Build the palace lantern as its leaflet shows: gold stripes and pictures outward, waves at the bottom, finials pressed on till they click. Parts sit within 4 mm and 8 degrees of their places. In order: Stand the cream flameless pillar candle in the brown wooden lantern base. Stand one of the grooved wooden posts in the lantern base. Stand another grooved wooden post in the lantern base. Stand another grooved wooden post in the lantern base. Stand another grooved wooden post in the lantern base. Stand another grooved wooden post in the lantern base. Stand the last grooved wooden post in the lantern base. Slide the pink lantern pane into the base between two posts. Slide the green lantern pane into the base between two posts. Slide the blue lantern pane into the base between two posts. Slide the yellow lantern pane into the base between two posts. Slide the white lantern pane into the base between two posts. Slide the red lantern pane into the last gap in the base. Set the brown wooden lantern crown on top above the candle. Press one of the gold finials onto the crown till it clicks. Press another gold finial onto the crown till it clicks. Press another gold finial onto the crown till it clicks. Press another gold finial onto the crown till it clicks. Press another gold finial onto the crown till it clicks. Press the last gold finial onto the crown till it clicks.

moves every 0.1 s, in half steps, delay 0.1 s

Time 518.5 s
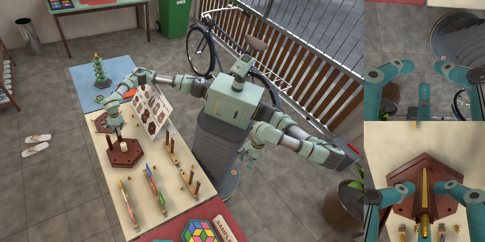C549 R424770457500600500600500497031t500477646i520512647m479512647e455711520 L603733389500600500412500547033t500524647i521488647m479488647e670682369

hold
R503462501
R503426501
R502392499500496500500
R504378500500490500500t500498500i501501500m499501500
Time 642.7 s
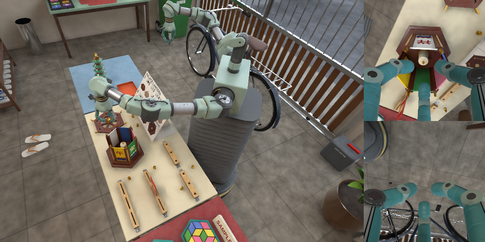C549 R494714635500600500481500598024t500480647i517510647m483510647e564667631 L418732448500600499498501600034t500525647i522487647m479487647e483681421

B500498520
B500498527
B501498534
B501498542
B500497549
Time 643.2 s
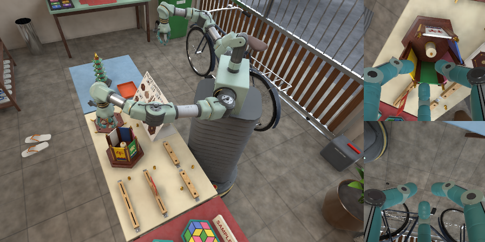C549 R484714627500600500474500596024t500480647i517510647m483510647e553667629 L422732436500600499490501600034t500525647i522487647m479487647e489681413

B500497555
B501497560
B501496565
B501495570
B501496575
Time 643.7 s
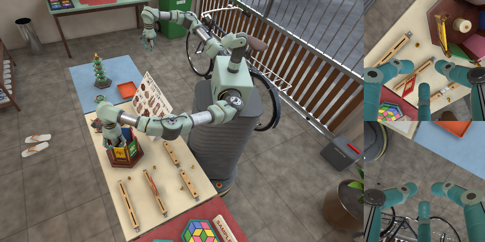C549 R459714603500600500454500589024t500480647i517510647m483510647e526667619 L439732403501600499470501595034t500525647i522487647m479487647e509681395

B501496578
B500495581
B501495583
L504496500501500502500 B501495584
B501495584
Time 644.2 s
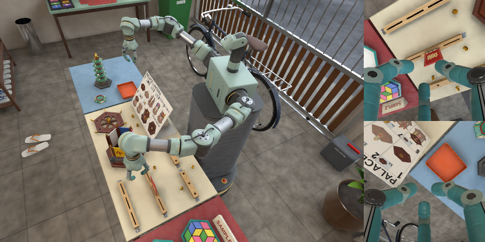C549 R433714562500600500430500572024t500480647i517510647m483510647e493667597 L473732364501600499443501582034t500525647i522487647m479487647e542681377

B501495585
B501495584
B501495582
B501495580
B501496577
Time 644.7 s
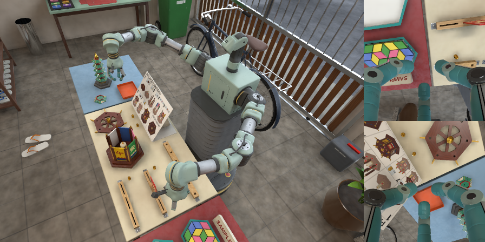C549 R420714511500600500411500546024t500480647i517510647m483510647e467667564 L519732336500600500421500561034t500525647i522487647m479487647e581681369

L503498503 B500496573
B500496568
B501496564
B501496559
B501497552
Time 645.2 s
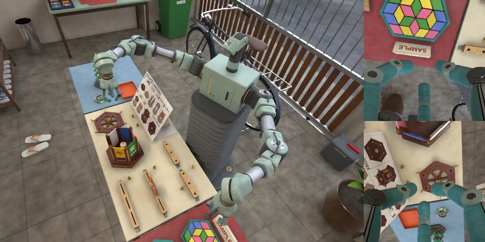C549 R423714467500600501402500521024t500480647i517510647m483510647e454667530 L565732324500600500407500538034t500525647i522487647m479487647e616681373

B500498546
B500498539
B500498532
B500498524
B500499517
